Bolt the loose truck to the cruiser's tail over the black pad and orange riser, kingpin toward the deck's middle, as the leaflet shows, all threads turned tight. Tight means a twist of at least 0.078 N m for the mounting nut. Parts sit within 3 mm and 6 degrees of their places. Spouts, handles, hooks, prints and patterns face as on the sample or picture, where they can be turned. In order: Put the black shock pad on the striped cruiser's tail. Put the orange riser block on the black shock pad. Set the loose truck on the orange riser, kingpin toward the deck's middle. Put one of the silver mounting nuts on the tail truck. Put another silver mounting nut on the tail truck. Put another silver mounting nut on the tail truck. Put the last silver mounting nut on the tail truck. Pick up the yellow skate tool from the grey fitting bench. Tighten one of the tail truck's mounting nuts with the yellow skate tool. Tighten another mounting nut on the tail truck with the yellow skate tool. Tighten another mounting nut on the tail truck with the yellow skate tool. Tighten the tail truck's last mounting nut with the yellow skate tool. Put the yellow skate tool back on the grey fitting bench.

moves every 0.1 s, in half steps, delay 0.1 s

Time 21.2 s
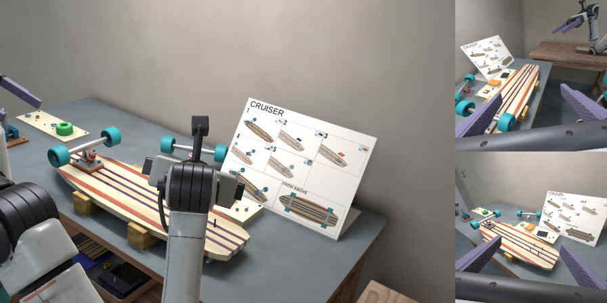C526 R493605436498543590598518493128e488644344 L381614516588539474476489404128e286627480

hold
B505500503
B516500510
B531501519
B544501526
R501502507 B553501531
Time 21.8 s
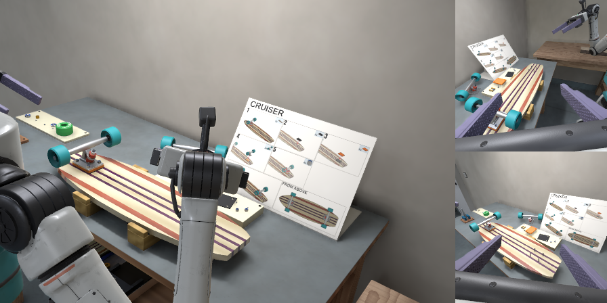C526 R495605449495543590598518497128e492644353 L379614524589539477480489403128e286627484

B557501534
L498500501 B554502533
B547502529
L498498497 B535501522
B521500513
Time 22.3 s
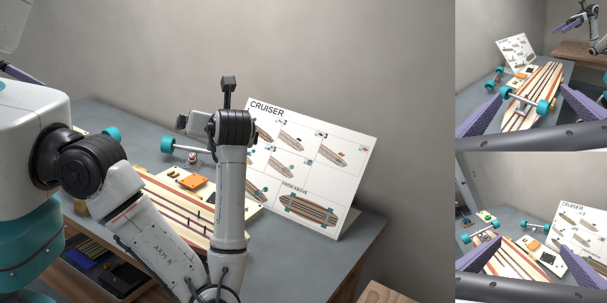C526 R498605489484543589598518509128e506643393 L374614550591539488492489401128e286627499

R500498493 L502498496 B507500502
R500498493 B500500492
B499500483
B502500474
L503502501 B504500464
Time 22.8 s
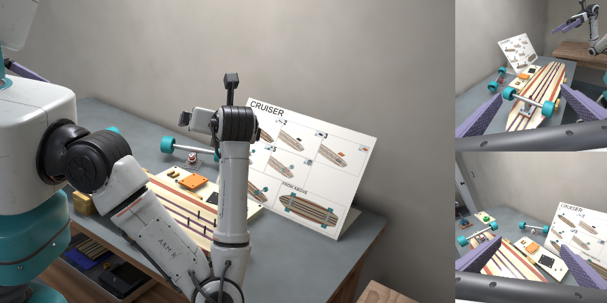C526 R500605489486543589598518507128e508644398 L378614553591539486489489401128e288627504

B506500455
R500500497 B507500447
B507500441
L501500501 B507499435
B508499429
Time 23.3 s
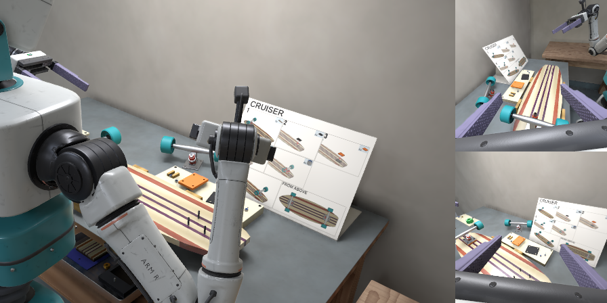C526 R512605471503543590598518488128e502644381 L404614557587539469471489405128e304627524

R501500499 L503500500 B508499424
B508500422
B508500420
B509499420
L500500500500500500500 B509499421
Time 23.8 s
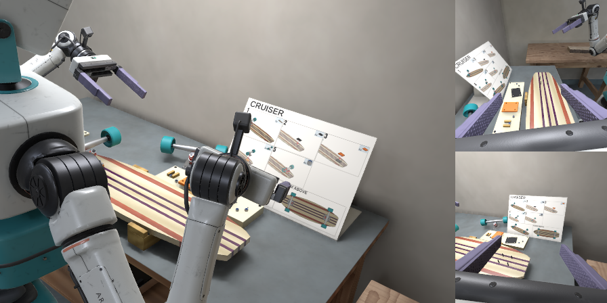C526 R521605438529543585590518460128e486644356 L443614551574539445444489418128e338627549

B509499423
R500500500 B508500425
B507500430
B507500435
B506499442
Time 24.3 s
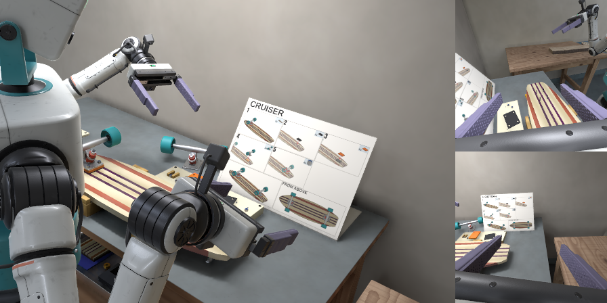C526 R521605405552543574575518436128e464644336 L478614536555539426423489437128e377627563

B505499449
R500500502 B505500458
L498498502 B504500466
B503500475
L498500502 B501500485
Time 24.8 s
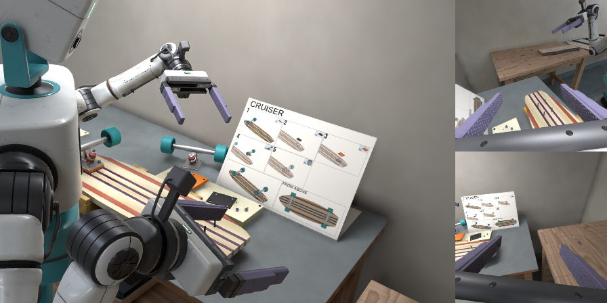C526 R517605386564543564563518425128e448644326 L496614523542539418414489450128e403627566

R500500502
hold
hold
L500500500
hold
hold
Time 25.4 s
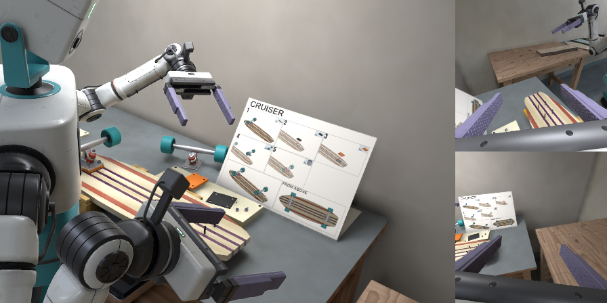C526 R516605385565543563562518424128e445644325 L498614521541539417413489452128e407627566

E503502
E520511
E550527
E584546
E612562
E627570
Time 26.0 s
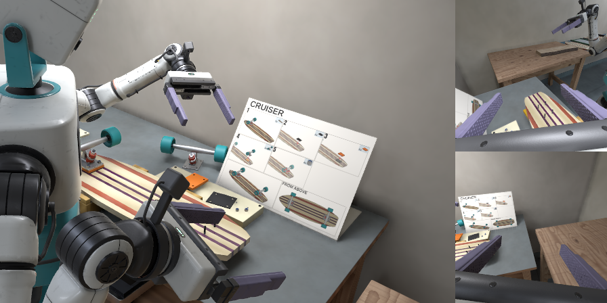C526 R516605385565543563562518424128e445644325 L498614521541539417413489452128e407627566

E625570
E607559
E575542
hold
hold
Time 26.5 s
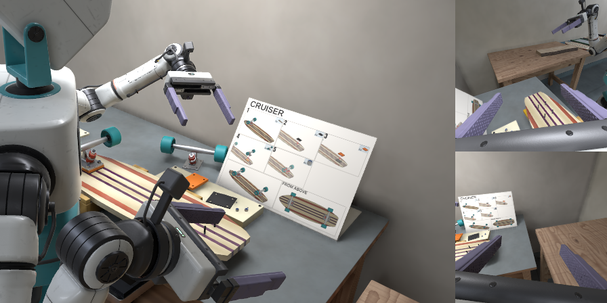C526 R516605385565543563562518424128e445644325 L498614521541539417413489452128e407627567

hold
hold
hold
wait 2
L501508501503498503460
L505518503507496507460
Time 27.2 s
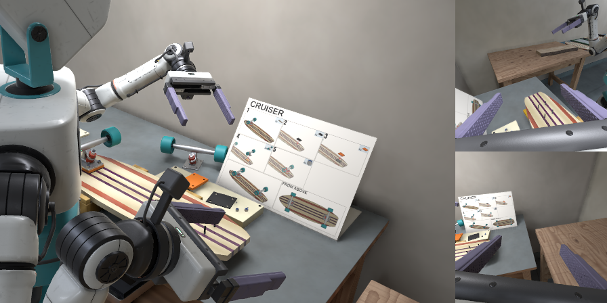C526 R516605385565543563562518424128e445644325 L498614521541539418413489452128e407627566

L510534505515492514460
L514548506519488518460
L515556508523486520472
L515558511526484523500
L516558512526484523500
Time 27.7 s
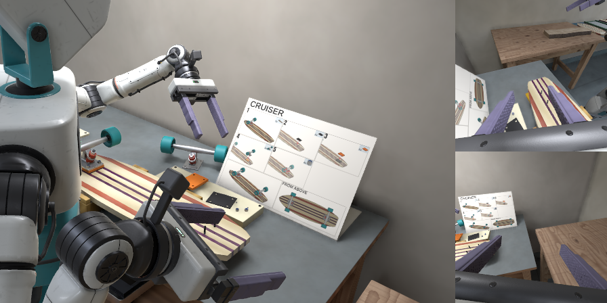C526 R516605385565543563562518424128e445644325 L501626523541558429420485441073e407624568

L515560511524484524500
L515560511524484524500
L515558511526484523500
L513558512526484523500
L512558511524484524500
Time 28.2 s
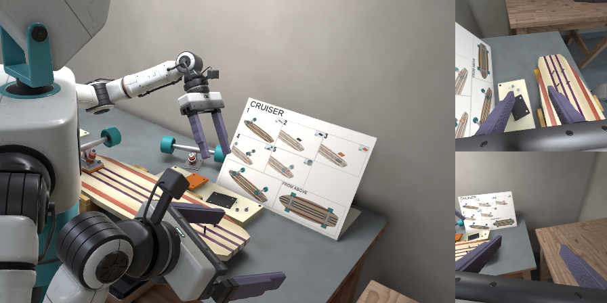C526 R516605385565543563562518424128e445644325 L505642526534580452434484427073e414621568

L511556512524484524500
L512556511526486523500
L512556511526486523500
L512554511526484523500
L511554512526484523500
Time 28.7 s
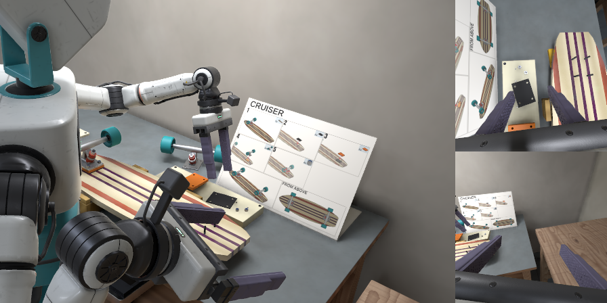C526 R516605385565543563562518424128e445644325 L508658529520595476449489415073e426621564

L511554512526484523500
L509550510523486523500
L508546509521488521500
L505540506513492512500e526492485
L503532503507496505500e506494498
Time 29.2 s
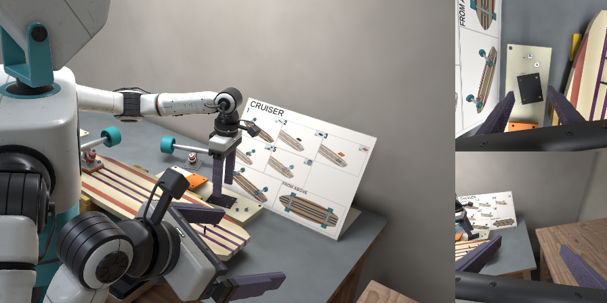C526 R516605385565543563562518424128e445644325 L511672532501600498461499408073e439621555

L500516503
L500506500
hold
hold
L500506500499500499490
L497514500
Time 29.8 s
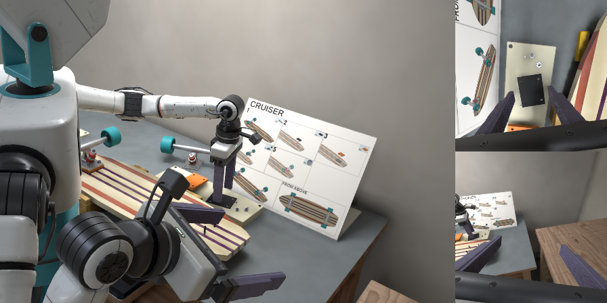C526 R516605385565543563562518424128e445644325 L511675532500600500462500407073e441620555

L497520500
L500522500
L500522500
L499516499
L500508500
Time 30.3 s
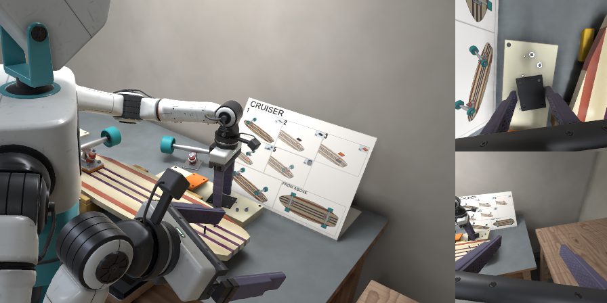C526 R516605385565543563562518424128e445644325 L511680532501600500462500407063e439622555

L500504500
hold
hold
L500502500
L500500500
hold
L500498500
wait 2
L500500500500500500497
L500500500500500500496
hold
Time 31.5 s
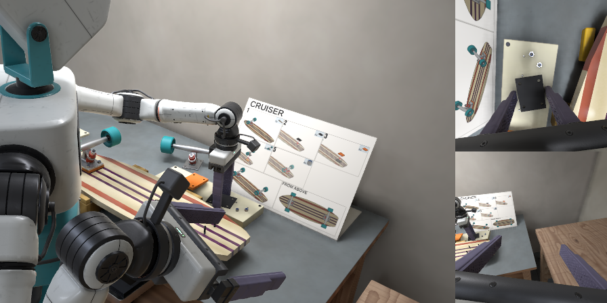C526 R516605385565543563562518424128e445644325 L510680532501600500462500407063e439622555

hold
L500500500500500500497
hold
hold
hold
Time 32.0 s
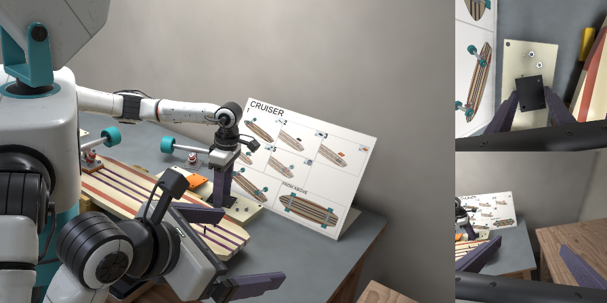C526 R516605385565543563562518424128e445644325 L510680532501600500462500407057e439622555

L500488500
L500474500
L500452500
L498438494500502500500
L482438471500506500500e503464513
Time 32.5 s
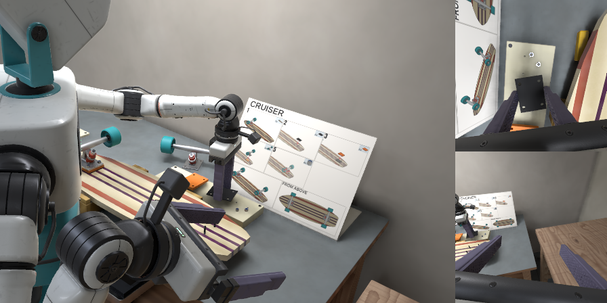C526 R516605385565543563562518424128e445644325 L510673532501600500462500407056e440620556

L464450444499510501500e499452520
L450466426497514503500e498452518
L444480416497516503500e500474508
L441486413497518503500e504484502
L441488413496518504500e509486498
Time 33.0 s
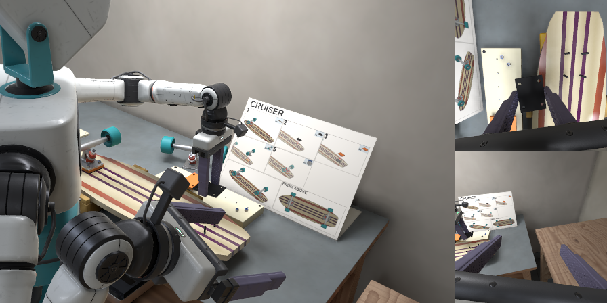C526 R516605385565543563562518424128e445644325 L499662515500600499452499412056e440610559

L447488419496516504500e515490492
L455490428497514503500
L468492449497510503500
L481496469e507490496
L491498487499502501500
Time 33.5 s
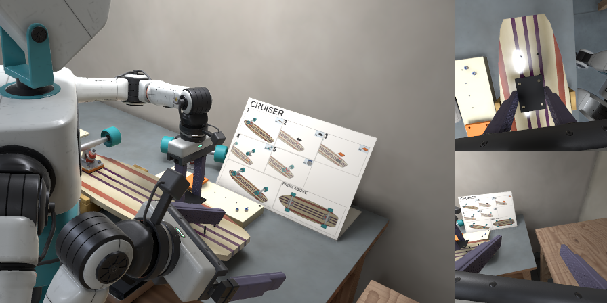C526 R516605385565543563562518424128e445644325 L487660497498600497441496419056e443608557

hold
hold
hold
L506504495
L515506490497500500500
L530512479
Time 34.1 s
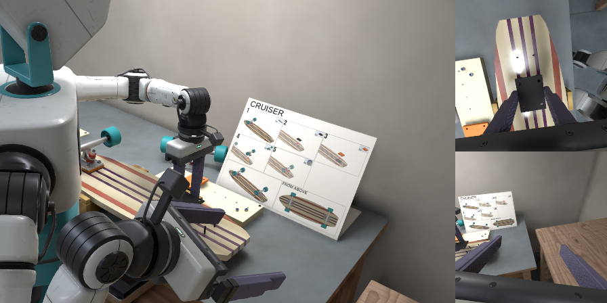C526 R516605385565543563562518424128e445644325 L487660495497600496441495420056e444607557

L539518471499500501500
L542520468499500501500
L537518472
L522514483
L509512492499500499500
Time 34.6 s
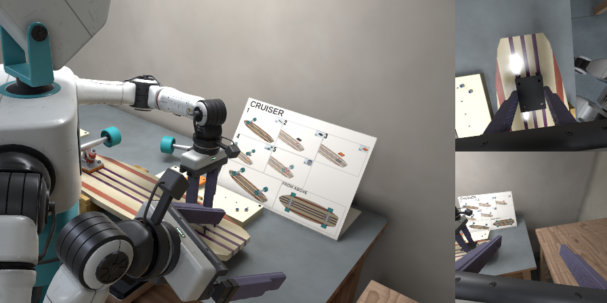C526 R516605385565543563562518424128e445644325 L496664488496600494441493420056e451609549

L503508500
L501504501
hold
hold
L499504499
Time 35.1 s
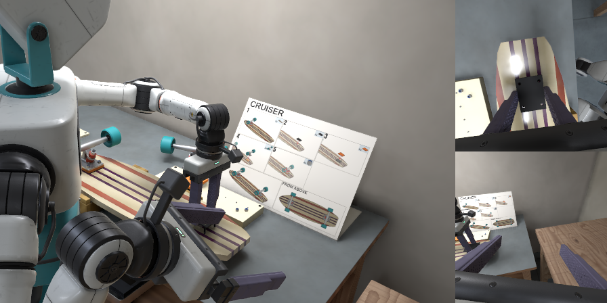C526 R516605385565543563562518424128e445644325 L498666488497600494441493420056e452610549

L499508499
L499510499
L499508501
hold
hold
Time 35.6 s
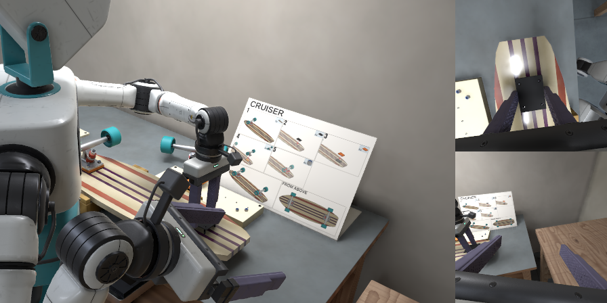C526 R516605385565543563562518424128e445644325 L497668488497600494441493420056e452611549

hold
L500504500
L500506500503500497500
L500512500506500498500
L501514499507500496500
L501512499506500495500
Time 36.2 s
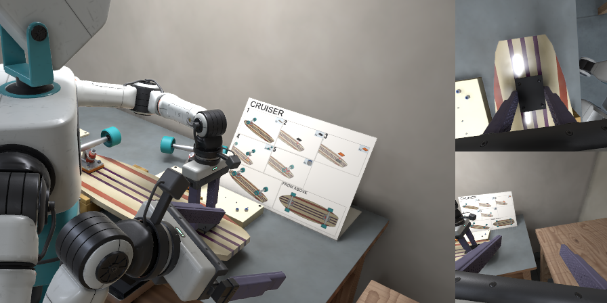C526 R516605385565543563562518424128e445644325 L497670488498600497441496419056e452611548

L500508500
L500504500501500499500
L500502500
hold
hold
L500500500500500500514
